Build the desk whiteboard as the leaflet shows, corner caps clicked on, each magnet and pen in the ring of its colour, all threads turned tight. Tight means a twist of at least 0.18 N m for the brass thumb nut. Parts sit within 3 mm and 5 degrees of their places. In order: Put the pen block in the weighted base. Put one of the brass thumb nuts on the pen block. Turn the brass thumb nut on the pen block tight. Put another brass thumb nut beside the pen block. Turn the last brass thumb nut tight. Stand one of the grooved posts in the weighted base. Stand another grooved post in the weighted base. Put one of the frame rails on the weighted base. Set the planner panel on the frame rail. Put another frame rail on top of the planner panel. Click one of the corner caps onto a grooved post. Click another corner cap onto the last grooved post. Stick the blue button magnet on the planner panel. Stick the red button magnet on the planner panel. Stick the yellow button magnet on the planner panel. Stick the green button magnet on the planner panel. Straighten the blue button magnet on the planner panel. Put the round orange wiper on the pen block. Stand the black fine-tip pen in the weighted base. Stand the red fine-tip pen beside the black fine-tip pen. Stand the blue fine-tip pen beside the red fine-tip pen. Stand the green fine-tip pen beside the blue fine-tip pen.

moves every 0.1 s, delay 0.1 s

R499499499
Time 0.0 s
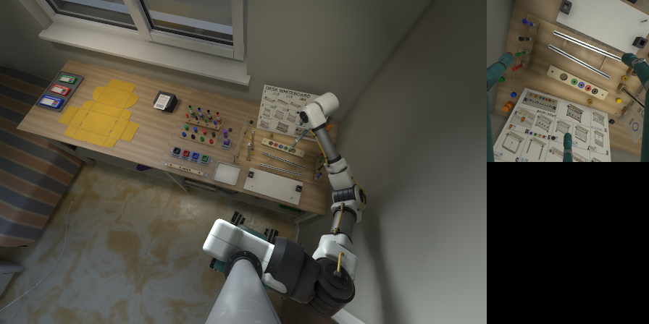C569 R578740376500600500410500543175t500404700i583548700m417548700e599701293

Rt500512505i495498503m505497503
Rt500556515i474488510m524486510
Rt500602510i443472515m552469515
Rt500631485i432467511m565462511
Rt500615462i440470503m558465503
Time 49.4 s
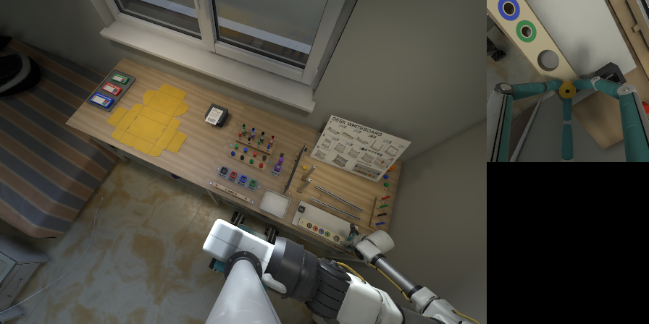C568 R635799256500600500597500477020t500483699i514508699m486507699e637658193

R499499500500568500500
R499499500500548500500
R499499500500526500500i486493495
hold
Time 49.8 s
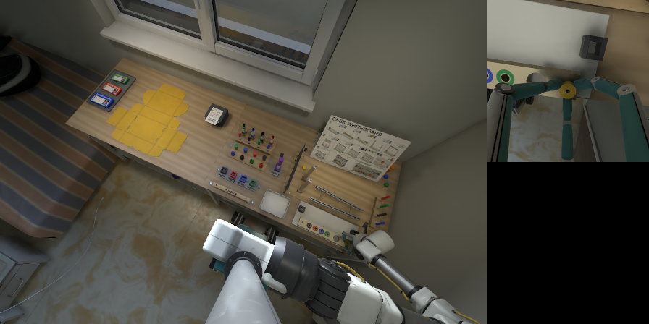C568 R635799256500600500562500422020t500483699i514509699m485507699e637658194

hold
hold
R499499500500499500500t500507498i489494496m512493495
R499498500500497500500t500502500i496498499m504498499
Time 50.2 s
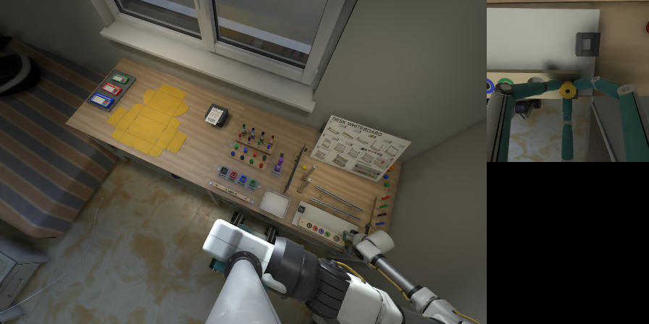C568 R635799256500600500556500417020t500483699i514508699m485507699e637658194

R499498500500488500500t500499500i501500500m499500500
R499498500500477500500t500499500i501501500m499501500
R498499500500458499500t500498500i502501500m499501500
R498499500500442499500t500498500i502501500m499501500
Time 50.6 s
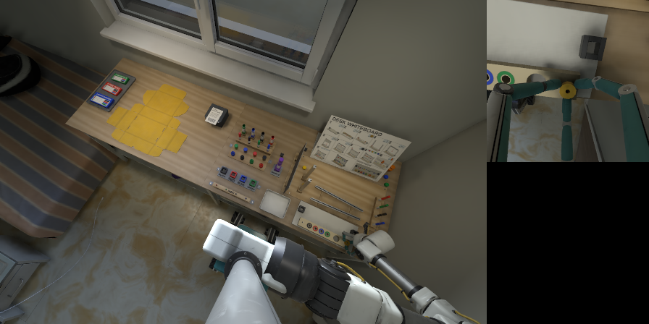C568 R635798256500600500569500428025t500482699i515510699m483508700e637658193

R498499499500432499500t500497500m499501500
R499498499500428500500t500499500
R499498499500427500500t500499500i502501500m498502500
R499499500500426500500t500499500m499502500
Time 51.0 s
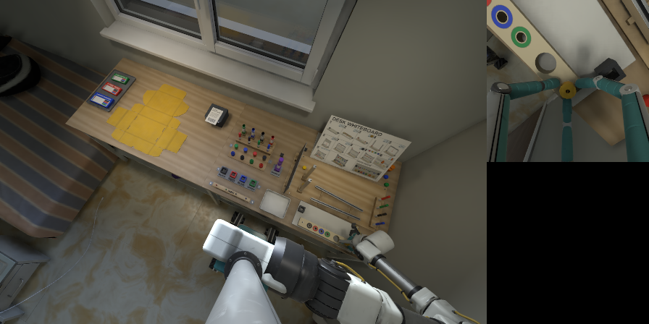C568 R635798256500600501600500498029t500479699i517510699m481509700e637658193

R499499500500426499500
R499499500500426499500
R499499500499427499500
R498499500499427499500
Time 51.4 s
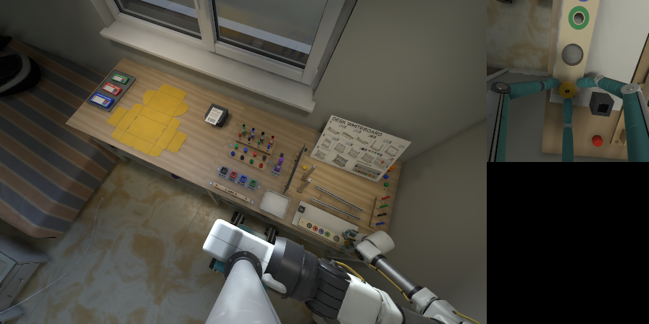C568 R635798256500600501566499575031t500478699i519511699m481511700e637658193

R498499500499427499500
R498499499500426500500
R499498499500426500500
R499498499500426500500
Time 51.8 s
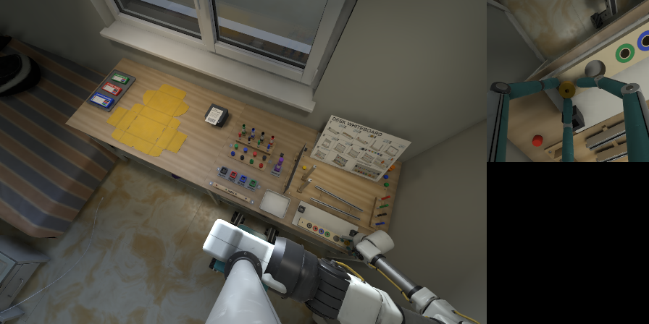C568 R635799256500600501486499599031t500478699i519511699m481511700e637658193

R499499499500426499500
R498499500499426499500
R498499500499427499500
R498499500500427499500
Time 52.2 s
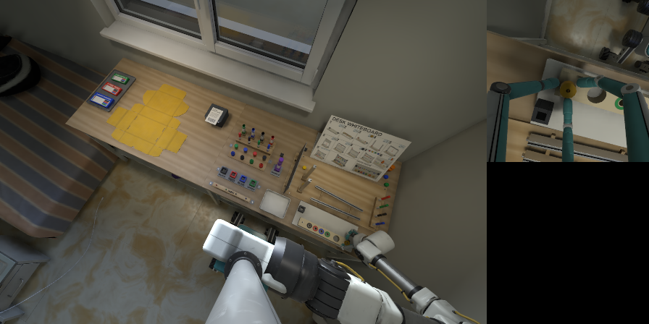C568 R635798256500600500415500553031t500478699i519511699m481511700e637658193

R499499499500427500500
R499499499500426500500
R499498499500426499500
R499498500500426499500
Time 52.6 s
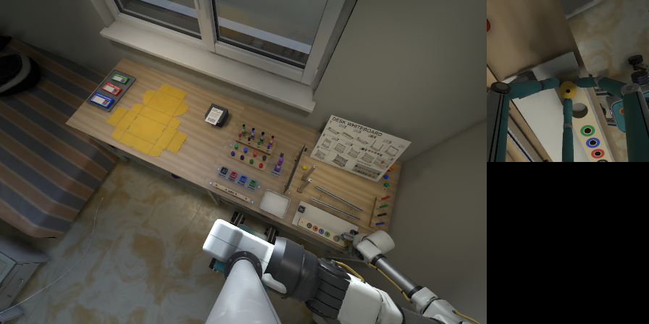C568 R635799256500600500405500470031t500478699i519511699m481511700e637658193

R499498500500426499500
R499499500500427499500
R498499500500427499500
R498499500500431500500
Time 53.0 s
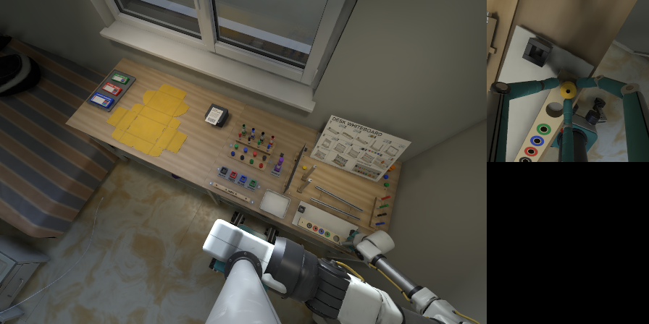C568 R635798256500600501461501408031t500478699i519511699m481511700e637658193

R498499500500450500500
hold
R499499500500491500500
hold
